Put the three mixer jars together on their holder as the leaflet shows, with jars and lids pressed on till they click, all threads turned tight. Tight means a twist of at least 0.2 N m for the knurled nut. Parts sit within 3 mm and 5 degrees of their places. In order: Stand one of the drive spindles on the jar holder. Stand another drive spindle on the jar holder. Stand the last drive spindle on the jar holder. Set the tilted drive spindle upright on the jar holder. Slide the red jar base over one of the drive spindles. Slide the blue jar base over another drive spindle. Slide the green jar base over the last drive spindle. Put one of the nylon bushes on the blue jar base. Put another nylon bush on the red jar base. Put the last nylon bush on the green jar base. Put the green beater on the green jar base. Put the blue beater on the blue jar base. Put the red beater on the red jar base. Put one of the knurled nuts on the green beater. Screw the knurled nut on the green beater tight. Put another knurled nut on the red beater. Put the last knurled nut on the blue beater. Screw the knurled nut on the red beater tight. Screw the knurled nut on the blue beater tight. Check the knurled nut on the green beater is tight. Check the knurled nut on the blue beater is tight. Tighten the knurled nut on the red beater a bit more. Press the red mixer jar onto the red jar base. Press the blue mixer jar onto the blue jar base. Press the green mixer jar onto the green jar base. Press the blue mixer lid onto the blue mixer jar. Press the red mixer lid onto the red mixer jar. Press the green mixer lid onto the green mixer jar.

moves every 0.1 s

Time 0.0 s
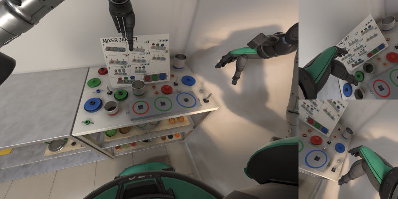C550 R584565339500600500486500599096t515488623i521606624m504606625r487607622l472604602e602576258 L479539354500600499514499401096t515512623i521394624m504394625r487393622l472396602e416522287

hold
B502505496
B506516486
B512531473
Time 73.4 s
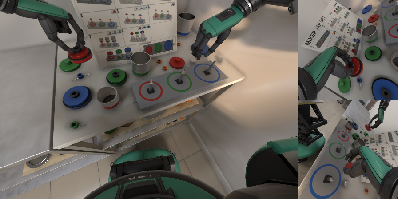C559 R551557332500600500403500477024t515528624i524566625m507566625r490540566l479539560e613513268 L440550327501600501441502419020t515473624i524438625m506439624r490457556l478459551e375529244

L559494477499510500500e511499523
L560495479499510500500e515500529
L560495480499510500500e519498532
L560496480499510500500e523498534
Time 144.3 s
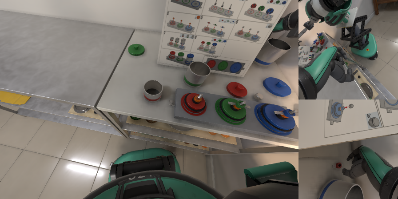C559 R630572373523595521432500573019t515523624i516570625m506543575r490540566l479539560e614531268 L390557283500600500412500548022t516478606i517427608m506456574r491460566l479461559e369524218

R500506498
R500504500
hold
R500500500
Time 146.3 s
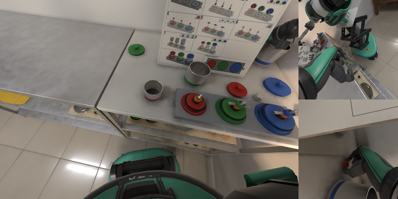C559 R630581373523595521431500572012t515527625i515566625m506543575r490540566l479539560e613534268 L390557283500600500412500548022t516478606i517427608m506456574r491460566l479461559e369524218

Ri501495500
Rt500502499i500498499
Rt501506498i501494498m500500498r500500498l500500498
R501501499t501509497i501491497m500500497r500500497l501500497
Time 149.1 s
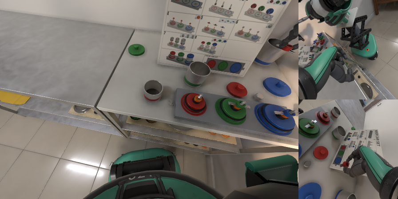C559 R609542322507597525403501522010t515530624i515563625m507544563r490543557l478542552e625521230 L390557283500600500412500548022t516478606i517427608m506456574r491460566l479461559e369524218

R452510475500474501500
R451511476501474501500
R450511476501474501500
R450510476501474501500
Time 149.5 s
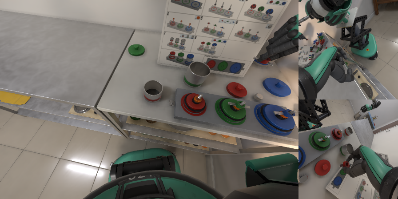C559 R588546312497596527401501485010t515530624i515564625m507545563r490543556l478541551e625521228 L390557283500600500412500548022t516478606i517427608m506456574r491460566l479461559e369524218

R451510476501474501500
R451511476501474501500
R451511476500474502500
R451510477500475502500
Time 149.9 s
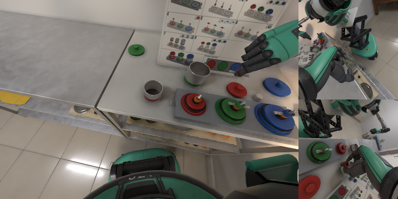C559 R567550302486596526413501450010t515530624i515564625m507545563r490543556l478541551e625521231 L390557283500600500412500548022t516478606i517427608m506456574r491460566l479461559e369524218

R451510477500476501500
R453510478501478501500
R459508480501484501500
R468506484500491501500
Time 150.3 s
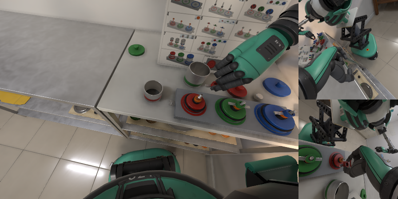C559 R548554293478595521433501426010t515530624i515564625m507545563r490543556l478541551e624523241 L390557283500600500412500548022t516478606i517427608m506456574r491460566l479461559e369524218

R480505490500496501500
R490505495t501506499
R496505498t500504499i500495499m500500501r500500501l501500501
R499505500t500504499i500496499m500499503r500499502l501500502
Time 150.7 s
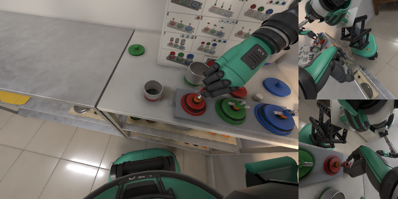C559 R542557290477595520435501424010t515529624i515563625m507545563r490543556l478541551e624523244 L390557283500600500412500548022t516478606i517427608m506456574r491460566l479461559e369524218

Rm500499504r500499503l501499503
Rt501504499
hold
hold
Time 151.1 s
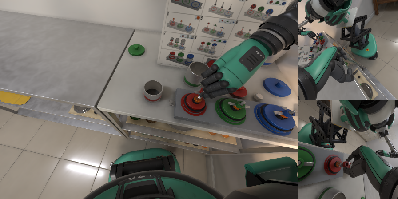C559 R542557290477595520435500424010t515529624i515564625m507544567r490542559l479540554e624523244 L390557283500600500412500548022t516478606i517427608m506456574r491460566l479461559e369524218

R500502499499502501500
R500504499498505502500
R500506499498505502500
R500507499498504501500
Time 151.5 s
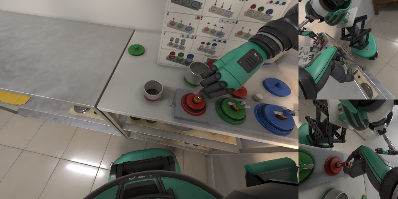C559 R542559290476595520432498427010t515529624i515564625m507544567r490542560l479540554e624523242 L390557283500600500412500548022t516478606i517427608m506456574r491460566l479461559e369524218

R500509499
R500510500
R500511500
R500510499
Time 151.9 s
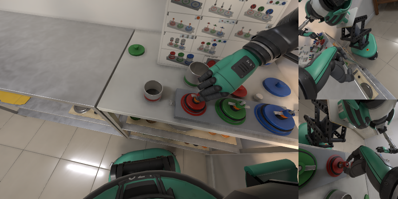C559 R542563290476595519430497428010t515529624i515564625m507544567r490542560l479540554e624523241 L390557283500600500412500548022t516478606i517427608m506456574r491460566l479461559e369524218

R500506499
hold
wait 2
R500499500500499500500t500502500i500498500
R500499500500498500500t501500500i500499500
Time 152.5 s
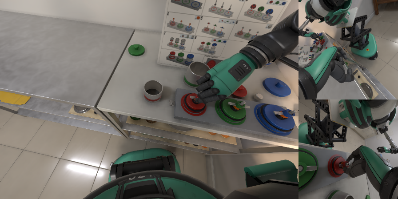C559 R542565290476595519431497428011t515529624i515564626m507544567r490542560l479540554e624523241 L390557283500600500412500548022t516478606i517427608m506456574r491460566l479461559e369524218

Rt500499500i500501500
R500500500t500498500i500502500
Rt500498500i500502500
R500498500t500497500i500503500
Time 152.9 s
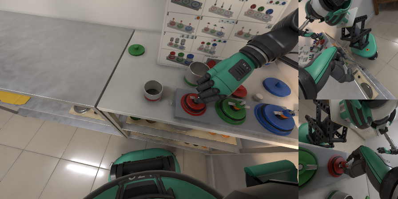C559 R542565290476595519432497427014t515527624i515566626m507544567r490542560l479540554e624523241 L390557283500600500412500548022t516478606i517427608m506456574r491460566l479461559e369524218

R500486500t500496500i500505500m500500502r500499503l500500502
R500474501500501500500r500499505l500500503
R499471508499504499500m500500502l500500503
R497474518497509497500m499500505r500499503
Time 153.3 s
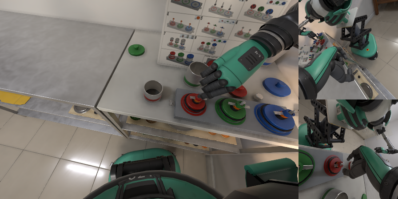C559 R542556291477595519430497429020t515523624i515571626m507544569r490541564l478540557e624523243 L390557283500600500412500548022t516478606i517427608m506456574r491460566l479461559e369524219

R494481533495516496500r500500502l500500502
R492488546494521495500m500500502r500500501
R491491553493524494500m500500502r500500501e485501541
R490491555493525494500l500499501
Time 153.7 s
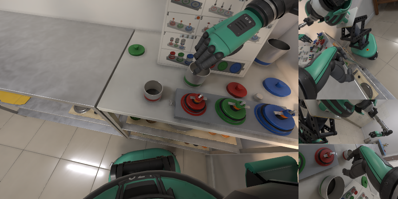C559 R539550308488598514413497451020t515523624i515571626m506543573r490541566l478540559e619524258 L390557283500600500412500548022t516478606i517427608m506456574r491460566l479461559e369524218

R491491555493525495500
R491492555492525496500l501499501
R492492553492523497500
R493492549493521498500e477493528
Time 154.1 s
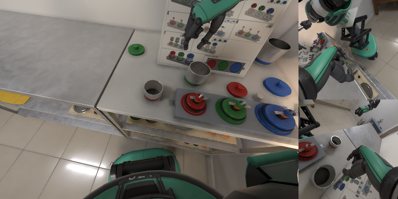C559 R536546331498600504401499485020t515523624i515571626m506543574r490540566l479539560e610523274 L390557283500600500412500548022t516478606i517427608m506456574r491460566l479461559e369524218

R494494540496514499500
R496496529499507499500
R499499515500503499500
R500499506
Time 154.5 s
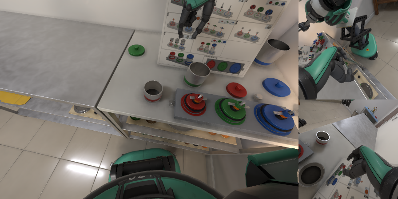C559 R534545344500600499400500498020t515523624i515571626m506543574r490540566l479539560e603522282 L390558283500600500412500548022t516478606i517427608m506456574r491460566l479461559e369524218

hold
hold
hold
B500501495
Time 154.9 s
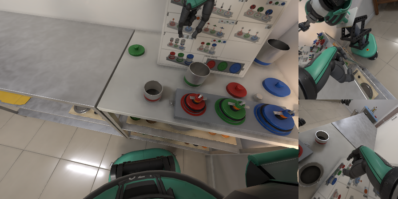C559 R534545344500600500400500499020t515523624i515571626m506543574r490540566l479539560e603522282 L390557283500600500412500548022t516478606i517427608m506456574r491460566l479461559e369524218

B500502486
B499504476
B499506467
B498508457
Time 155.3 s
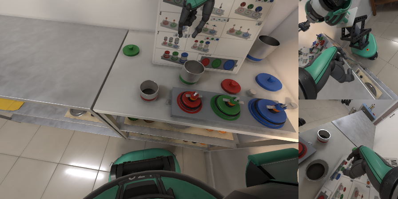C559 R534545344500600500400500499020t515523624i515571626m506543574r490540566l479539560e603522282 L390557283500600500412500548022t516478606i517427608m506456574r491460566l479461559e369524218

B498509448
B498510441
B499511435
B498512429
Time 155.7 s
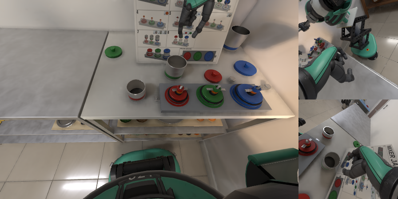C559 R534545344500600500400500499020t515523624i515571626m506543574r490540566l479539560e603522282 L390557283500600500412500548022t516478606i517427608m506456574r491460566l479461559e369524219

B498513424
B498514420
B498515418
B498515417
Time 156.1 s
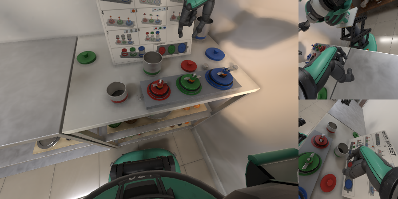C559 R534545344500600500400500499020t515523624i515571626m506543574r490540566l479539560e604522279 L390557283500600500412500548022t516478606i517427608m506456574r491460566l479461559e369524222

B498514418
B498514419
B498513422
B498513426
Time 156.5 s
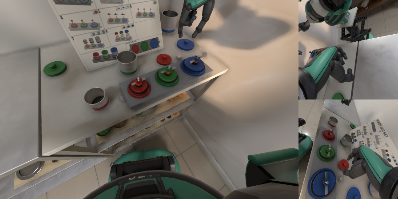C559 R534545344500600500400500499020t515523624i515571626m506543574r490540566l479539560e603522282 L390557283500600500412500548022t516478606i517427608m506456574r491460566l479461559e369524218

B498512432
B498511438
B499509445
B499508453
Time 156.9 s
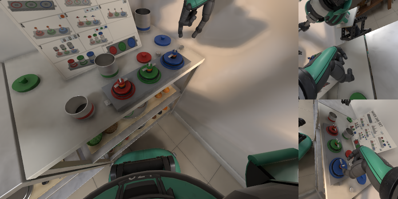C559 R534545344500600500400500499020t515523624i515571626m506543574r490540566l479539560e603522282 L390557283500600500412500548022t516478606i517427608m506456574r491460566l479461559e369524219

B499507461
B499505471
B499503481
B500501492
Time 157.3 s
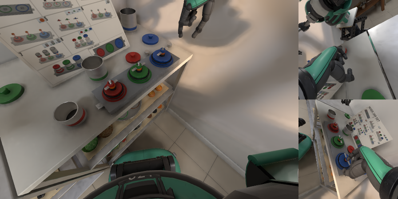C559 R534545344500600500400500499020t515523624i515571626m506543574r490540566l479539560e603522282 L390557283500600500412500548022t516478606i517427608m506456574r491460566l479461559e369524219

hold
hold
R500500500
hold
hold
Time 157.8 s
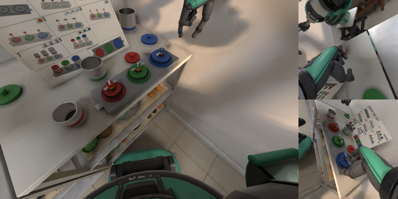C559 R534545344500600500400500499020t515523624i515571626m506543574r490540566l479539560e603522282 L390557283500600500412500548022t516478606i517427608m506456574r491460566l479461559e369524218

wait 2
Rt500498500i500503500m500500502
Rt500488502i501514502m499503518
Rt500476501i505525501m498522541
Rt500471498i508528498m499545545
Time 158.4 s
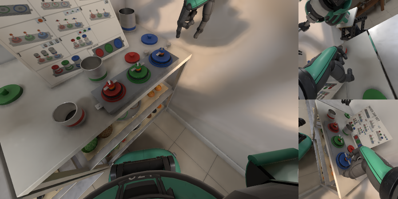C559 R534545344500600500400500499042t515511626i517587628m505547596r490540566l479539560e603522282 L390557283500600500412500548022t516478606i517427608m506456574r491460566l479461559e369524218

Rt500477497i506519497m501554529
Ri504509497m502538509
Rm501522501
hold
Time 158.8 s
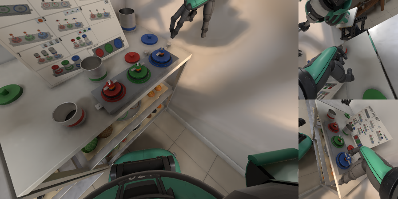C559 R534545344500600500400500499096t515488623i523603625m506600625r490540566l479539560e603522282 L390557283500600500412500548022t516478606i517427608m506456574r491460566l479461559e369524218

Rm500504500
hold
Lt501502503i500498504m500500502
Lt501508511i500489513m499497518
Lt502520516i503477516m498483538
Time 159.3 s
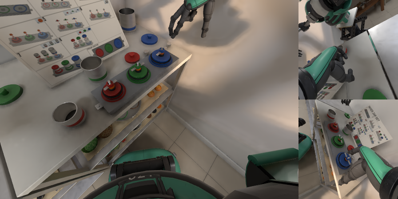C559 R534545344500600500400500499096t515488623i523601626m506606625r490540566l479539560e603522282 L390557283500600500412500548027t517481611i517423614m506457580r491460566l479461559e369524218

Lt499528513i506473510m500452545
Lt499523506i505484504m501442530
Lt498514500i504494501
Lt498505499i502497500m501480501
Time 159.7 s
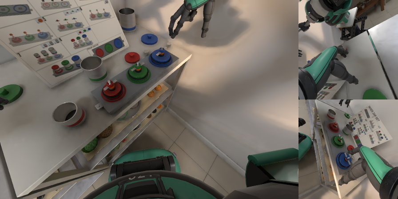C559 R534545344500600500400500499096t515488623i523601626m506606625r490540566l479539560e603522282 L390557283500600500412500548096t516510624i522397625m506400626r491460566l479461559e369524218

hold
Lm500498500
R500500500t500506502i500501500m500499500 L499500500t500499501i500503501m500501500
R499504509501502500500t500512502i500496500m500493500 L491501505500497500500t500493501i500510501m500507499
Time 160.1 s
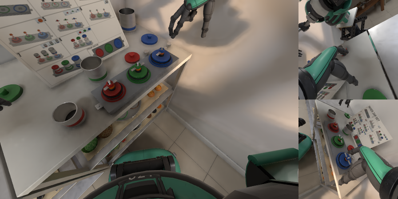C559 R534545344500600500400500499096t515488623i523601626m506606625r490540566l479539560e603522282 L390557283500600500412500548096t515512623i523395624m506394626r491460566l479461559e369524218

R497510521501505500500t500515501i500491500m500488500 L480503512500493500500t500488501i500514500m500511499
R495517532503513500500t500511500i500490500m500488500 L468506521501485500500t500487501i500511500m500511500
R493522540505520499500t500508499i500491499m500488500 L459508527502478500500i500510499m500512500
R493524543507524499500t500510500i500491500m500488500 L457508530502473500500i500512500m500512500
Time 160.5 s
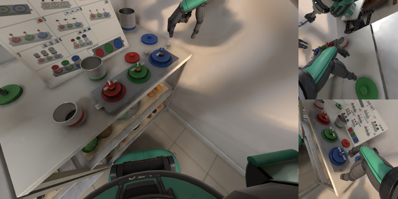C559 R532552356501600504401500516071t515505625i523590626m506591625r490540566l479539560e599524285 L378560291501600501404500529072t515497626i523411625m506408625r491460566l479461559e369525222

R493523544508526498500t500513500i500490500m500488500e490501508 L459507532502472501500t500497498i500512500m500512500
R493524545507527497500t500512500i500489500m500488500e487500509 L464507539502475501500t500492499i500511500m500512500
R493523546507527497500t500508500i500490500m500493500e483500511 L468508546502478501500t500489500i500505500m500511500
R493523543507524497500t500502499i500499499m500497499r500500499l500500499 L475508550503477502500t500488500i500504500m500505500
